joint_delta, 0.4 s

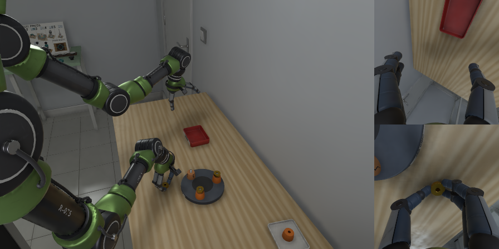R joints -48 12 78 -18 -57 -150, 441 141 17, -5 -3 -100, -92 -39 6, 17, tips 0 -17 145, 12 18 146, -12 16 146. L joints 18 37 69 -14 -115 -19, 688 443 196, 45 16 -88, -89 4 -45, 126, tips 0 75 145, 12 -74 147, -12 -74 147. Torso joints 752. Base. Camera 204 -535 817, 37 73 -58, 89 -46 -2

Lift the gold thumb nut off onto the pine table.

R500501497502500500504t500498500i500503500m500503500 L510515477462522309477t500484500i500516500m500516500 B500500500
